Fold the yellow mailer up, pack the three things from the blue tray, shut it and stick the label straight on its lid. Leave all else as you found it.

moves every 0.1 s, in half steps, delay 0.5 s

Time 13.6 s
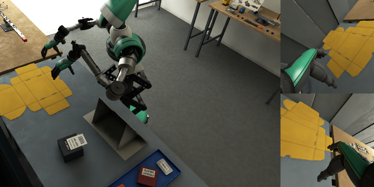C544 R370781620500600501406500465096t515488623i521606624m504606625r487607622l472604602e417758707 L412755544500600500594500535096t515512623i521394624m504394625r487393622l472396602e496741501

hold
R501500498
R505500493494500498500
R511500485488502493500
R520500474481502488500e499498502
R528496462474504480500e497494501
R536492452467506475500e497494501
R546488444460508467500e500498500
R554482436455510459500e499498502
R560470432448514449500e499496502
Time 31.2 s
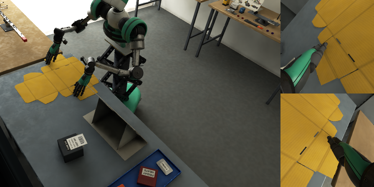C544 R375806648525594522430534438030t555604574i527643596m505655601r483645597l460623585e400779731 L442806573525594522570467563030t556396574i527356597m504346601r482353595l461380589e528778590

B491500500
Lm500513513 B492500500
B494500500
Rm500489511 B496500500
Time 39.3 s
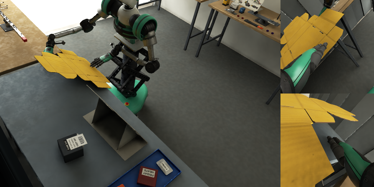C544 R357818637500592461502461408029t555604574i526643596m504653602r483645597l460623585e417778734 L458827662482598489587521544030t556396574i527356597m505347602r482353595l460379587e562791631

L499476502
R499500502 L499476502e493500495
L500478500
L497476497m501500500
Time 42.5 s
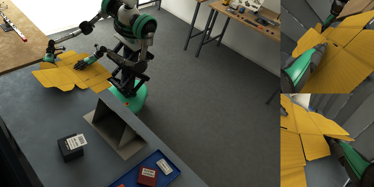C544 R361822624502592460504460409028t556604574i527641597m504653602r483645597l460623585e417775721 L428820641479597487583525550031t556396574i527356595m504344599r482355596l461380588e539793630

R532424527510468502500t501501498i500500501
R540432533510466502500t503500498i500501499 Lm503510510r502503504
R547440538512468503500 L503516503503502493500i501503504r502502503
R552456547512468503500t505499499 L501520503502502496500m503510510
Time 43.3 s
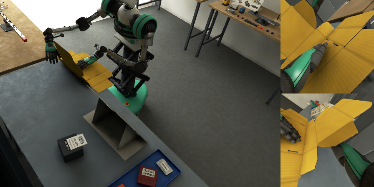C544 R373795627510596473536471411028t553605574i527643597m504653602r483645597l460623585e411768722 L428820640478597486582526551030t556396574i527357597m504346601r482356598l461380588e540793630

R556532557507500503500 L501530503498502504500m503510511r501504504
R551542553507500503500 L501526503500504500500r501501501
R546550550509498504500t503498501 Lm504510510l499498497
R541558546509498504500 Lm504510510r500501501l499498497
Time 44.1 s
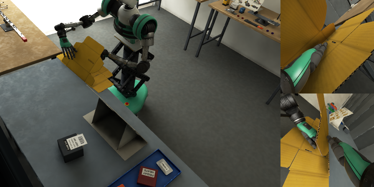C544 R396797650507599487552486416029t557604574i527643597m504653602r483645597l460623585e413774745 L426823639465591477578542547030t556396574i527356596m504346602r483355597l461379588e544794632

R437442433491500496500t502498502 Ll500498496
R434454432491502496500 Li501505506l500498495
R430472430489506495500t499500501 Ll500500499
R424494428489514495500t499500500 Ll500500499
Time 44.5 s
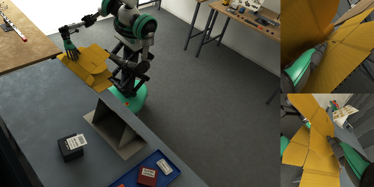C544 R399802654507599490552488415030t558603573i526644596m504653602r483645597l460623585e416776752 L426824639465591477577542547030t556396574i527356596m504346601r483355597l460378587e544794631

R423516432489524495500t498501500 Lm505511511r500503503l500500501
R428538440489530495500t497502499 Lm505512511
R433546462488534497500t497502499
R437530510491530500500
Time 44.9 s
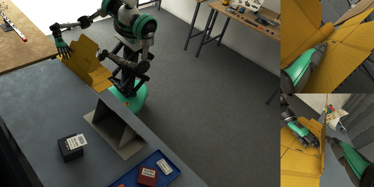C544 R385791638511598482550479416032t560602575i527643597m504653602r483645597l460623585e410770732 L426824639465591478577542547030t556396574i527356596m504346601r483355597l460377584e544794631

R438506558497526501500t500500499 L504518506
R441486586501520503500t500499500
R449480591504516502500t499500500 Li500506506
R462478592504514502500
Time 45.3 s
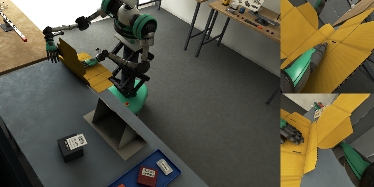C544 R370797626511596473533471410030t557603575i527643597m504653602r483645597l460623585e410766721 L426823639464591478577542547030t556396574i527356596m504347602r483355597l460377585e544794631

R477480597504512500500 Lr499503503
R500484600506510501500e506502596
R520486600508508501500t501500500 Lm505512511r499503504
R531488599511506500500 L504518506m505512512r500503504
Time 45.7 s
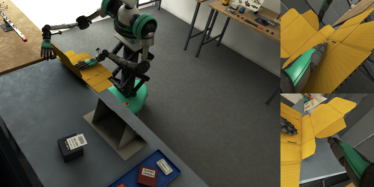C544 R360796638506596471520471407030t556604574i527643597m504653602r483645597l460623585e409768729 L426823639464591478577542547030t556396574i527356596m504347602r483355597l460377585e544794631

R529490589509504500500
R517494556 Lr500503503
hold
hold
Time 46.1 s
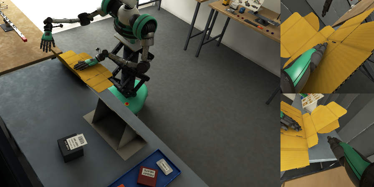C544 R357792659503597474513474404029t555604574i527643597m504653602r483645597l460623585e409769746 L426823639464591478577542547029t556396574i527357597m504347602r482356597l460377585e544794631

Lr500502503
Li500505506
hold
R497502501 Lr499502502
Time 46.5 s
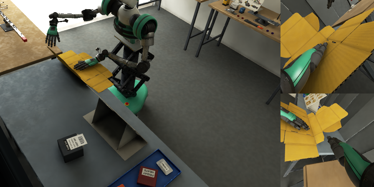C544 R362790674502598478510478403029t556604574i527643597m504653602r483645597l460623585e414768764 L426823639465591478577542547029t556396574i527357597m504347602r482355598l460377585e544794632

R497504501
Li500505505r499501501
R498502499
Lm505512511
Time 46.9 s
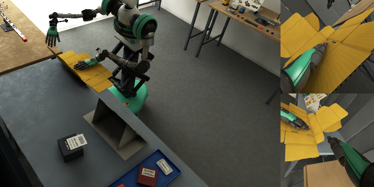C544 R362790673502598478510478403029t556604574i527643597m504653602r483645597l460623585e413768764 L426823639464591478577542547030t556396574i527356597m504347602r482355598l460377585e544794632

Li500505506r500501501
R498500499 L503518503
R497500497500502500500 L502518501i500506506 B498499501
R496500494 L499518497r500502502 B497497502
R497500492 L498518495 B495495503
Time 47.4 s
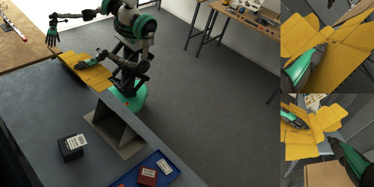C544 R362791674502598479510478403029t556604574i527643597m504653602r483645597l460623585e413768764 L426823639464591478577542547030t556396574i527356596m504346602r482355597l460377585e544794632

R493500491 L497518492r500503502e492494483 B493494503
R492502488500502500500 L497518488504504491500e491494481 B492493504
R493500486 L496518485 B491492505
R492502483500502500500 L495518482r500503503 B490491505
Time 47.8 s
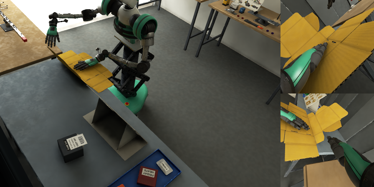C544 R362791673502598479510479403029t556604574i527643597m504653602r483645597l460623585e413768764 L426824639464591478577542547030t556396574i527356597m505347602r482355597l460377585e544794632

R490500483500502500500 L494518480504504491500m505511512 B488491506
R492500483500504500500 L494518480505506489500 B488490506
R492500479 L493518477m505511511 B487489507
R492500479500504500500 L491518476504504491500 B487489506
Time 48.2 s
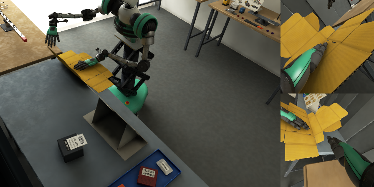C544 R362790673502598479510479403029t556604574i527643597m504653602r483645597l460623585e412768764 L426823639464591477577542547029t556396574i527357597m504347602r483356597l460377585e545793633

R489502480 L490518478504504491500m504510510r499502503 B487489507
R491502481500502500500 L493518477 B488489506
R491502481500502500500 L492518479506504492500 B488490506
R490502483 L492518479506504492500r500501502 B489491506
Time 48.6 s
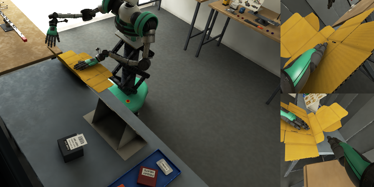C544 R362790674502598479510479403029t556604574i527643597m504653602r483645597l460623585e411768765 L426823639465591477578542547029t556396574i527357597m505347602r483356598l460377585e546792637

R492502483500502500500 L494518480i500505506r500501501 B490491506
R494500484500502500500 L495518482504504491500m504510509 B491492505
R493502486 L496518485r499501501 B492493504
R494500489500502500500 L497518488 B493494503
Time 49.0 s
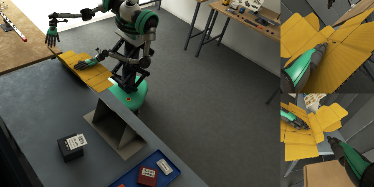C544 R362790673502598479510479403029t556604574i527643597m504653602r483645597l460623585e410768766 L426823639465591477577542547029t556396574i527357597m504347603r482356598l460377585e547791642

R495500491 L498518490i499504504m504510509 B495496502
R498502495 L500518496504502491500 B496497502
L501518498
R499502497 Lm504511510
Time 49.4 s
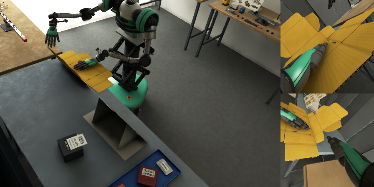C544 R361791673502598479510479403029t556604574i527643597m504653602r483645597l460623585e409768767 L426823639464591477577542547029t556396574i527357598m505347603r482356598l460377585e548790646

Lr500501501
Lm503511511
Lm503510510
hold
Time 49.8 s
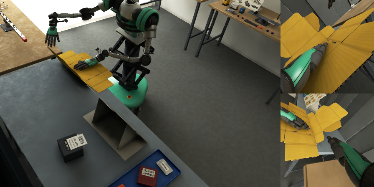C544 R362790674502598479510479403029t556604574i527643597m504653602r483645597l460623585e409768767 L426824639465591477577542547029t556396574i527357597m505347602r482355598l460377585e548789648

Lm503511511
hold
hold
R539510500500504500500 L514462502506504492500m503510510
R581520500500508500500 L533422504511508481500
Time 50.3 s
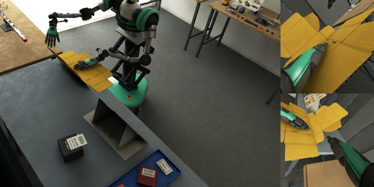C544 R361790674502598479510479403029t556604574i527643597m504653602r483645597l460623585e409768768 L426824639465591477578542547029t556396574i527357597m505347602r482355598l460377585e548789649

R607524501498510499500 L541400505512512472500i500501501r500499500
R607522501498512499500 L541404505512516472500i500497497m498494494
R605524500498512499500 L527422494508524477500i501496496m497491492
R603524499498510499500 L512442483504532482500m497492492
R603526499498510499500 L501460477501536487500r500500499
R605526500500510500500 L496468474500538491500
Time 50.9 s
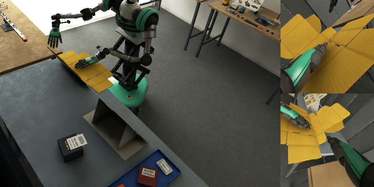C544 R369793674502598479507479403029t556604574i527643597m504653602r483645597l460623585e412771773 L429816639468593481580537547023t556396574i526360601m507356611r482356598l460377585e550787645

R605524500500510500500 L494472473498538495500m500501500r500500499
R605522500498510499500 L492472473498536495500m500497496
R605524500498510499500 L493474471498534495500
R603526499500510500500 L492474473498536495500m500495494
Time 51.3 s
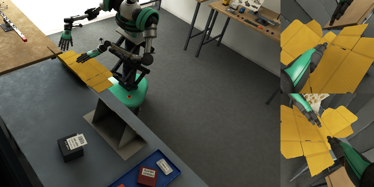C544 R390798673500597477499477403029t556604574i527643597m504653602r483645597l460623585e419775784 L436801639481598489592522534029t556396574i527357597m505347603r482355598l460377585e549779634

R602526501500512500500 L494474473498536495500
R603524503498514499500e589538506 L494474473498536495500
R604524506496516500500 L492474473498536495500m500501500
R603524508495518502500 L492472473498536495500m500497496
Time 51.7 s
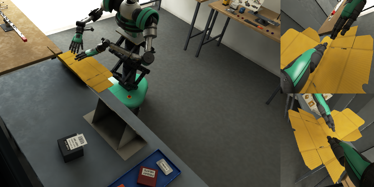C544 R412803673498597477492477403029t556604574i527643597m504653602r483645597l460623585e428780789 L435795634484598492598516508027t556396574i527357597m504352608r482355597l460377585e549771627

R603524510495520502500 L492474473499536493500
R601524509495522502500 L494474473497536492500
R601526509494522504500 L493474475496536494500
R594532510494520504500 L491474474496536494500
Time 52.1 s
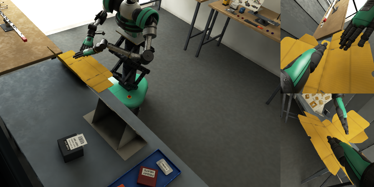C544 R433808673496597476484476404029t556604574i527643597m504653602r483645597l460623585e443788790 L433790629487599494598512481028t556396574i527357597m504350606r482355597l460377585e545765623

R564554513497514503500 L491474474498536495500
R531572514499508502500 L493476475498534495500
R509556510e509492510 L494486484497522497500
hold
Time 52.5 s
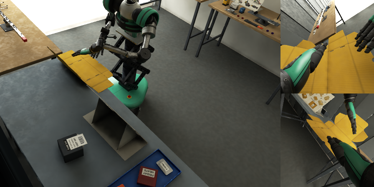C544 R455813675492596473471472409029t556604574i527643597m504653602r483645597l460623585e468791794 L432785623490599495590507456028t556396574i527357597m504350607r482355597l460377585e538760620

L500500500
R500500500
hold
hold
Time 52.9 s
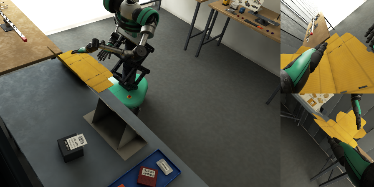C544 R469823677487595471462468413029t556604574i527643597m504653602r483645597l460623585e486786798 L431780618493600495576503435028t556396574i527357597m504350606r482355597l460377585e529754620

Lt503502501i499502502m500501500
Lt518519511i496509510m499520513r500508508l500502501
Lt521547530i492521519m499569516r502548524l501518513
Lt500574543i490529521m501598482r506591505l510559515
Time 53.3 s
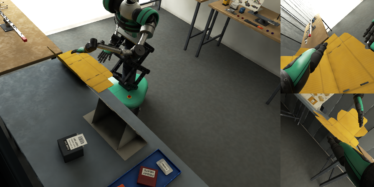C544 R469826678487595471462468413029t556604574i527643597m504653602r483645597l460623585e486786798 L430779618493600495573501432028t556396574i527357597m504350606r482355597l460377585e528753620

Lt457589539i492528516m503577453r507589465l517578485
Lt442572521m502533454r505551447l514558462
Lt459539504i499508503r502513464l512522464
Lt483518497m500501494
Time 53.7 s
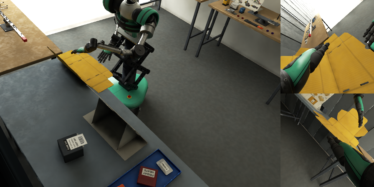C544 R469826677487595471462468413029t556604574i527643597m504653602r483645597l460623585e486786798 L430779618493600495573501432028t567406581i524362603m504364618r482361603l461379587e528753620

Lt491507498r500500497l502500494
Lm500500499l500499497
Lr500500499l500500498
Ll500500499
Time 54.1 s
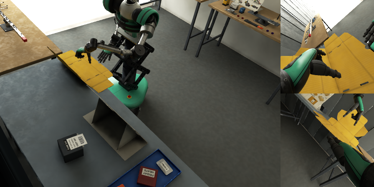C544 R469826677487595471462468413029t556604574i527643597m504653602r483645597l460623585e486786798 L430779618493600495573501432062t529502626i515393623m506456578r490459573l477460570e528753620

hold
hold
hold
hold
